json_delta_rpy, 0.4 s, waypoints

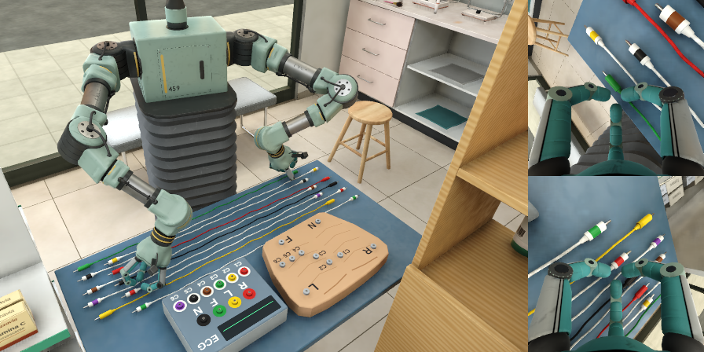R 567 -270 24, 13 -53 -84, -74 -61 28, 18, tips 0 -17 132, 15 9 132, -15 9 132. L 236 332 25, -22 50 -84, 96 -3 -27, 18, tips 0 17 132, 15 -8 132, -15 -9 132. Base. Camera 1313 -240 929, -73 32 -61, 37 93 4

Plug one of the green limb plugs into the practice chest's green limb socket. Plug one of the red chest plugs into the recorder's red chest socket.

{"right": {"position": {"x": 2.8, "y": -9.1, "z": -21.7}, "rotation": {"roll": -0.4, "pitch": -0.1, "yaw": -0.3}, "grip": 0.10, "thumb": {"thumb_x": 0.0, "thumb_y": 1.0, "thumb_z": 0.7}, "index": {"index_x": -1.1, "index_y": -0.7, "index_z": 0.7}, "middle": {"middle_x": 1.1, "middle_y": -0.7, "middle_z": 0.7}}, "left": {"position": {"x": -3.6, "y": 9.2, "z": -21.9}, "rotation": {"roll": -0.1, "pitch": 0.0, "yaw": 0.9}, "grip": 0.10, "thumb": {"thumb_x": 0.0, "thumb_y": -1.0, "thumb_z": 0.7}, "index": {"index_x": -1.1, "index_y": 0.7, "index_z": 0.7}, "middle": {"middle_x": 1.1, "middle_y": 0.8, "middle_z": 0.7}}, "base": {"forward": 0.0, "left": -0.1, "turn_left": 0.0}}
